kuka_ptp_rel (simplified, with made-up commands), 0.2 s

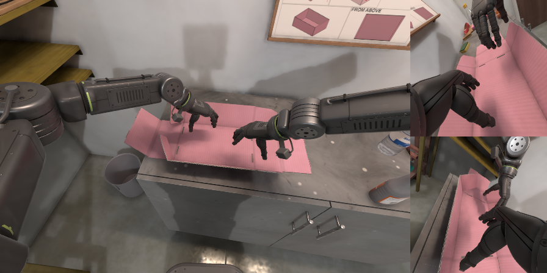R joints 114 46 -137 120 75 -22 23, 458 -123 915, -1 -1 -100, 56 83 -1, 81, tips 12 -11 103, 18 88 105, 3 90 106, -10 90 102, -23 86 87. L joints 85 27 -102 80 104 -42 -26, 565 22 890, -2 2 -100, -32 95 2, 70, tips 13 2 105, 17 -81 106, 4 -80 105, -11 -82 102, -24 -82 89. Torso joints 718. Base. Head 2 51. Camera 131 0 1381, 62 2 -78, 3 -100 0

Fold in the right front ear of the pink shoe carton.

R: PTP_REL {A1 -2.94, A2 13.81, A3 3.12, A4 6.23, A5 -0.69, A6 -5.95, A7 -8.50}
R: SET_little({little_x 0.2, little_y 0.5, little_z -0.9})
L: PTP_REL {A1 -3.43, A2 -1.43, A3 -0.50, A4 -3.03, A5 -0.54, A6 2.46, A7 -2.16}
L: GRIP(70.6)
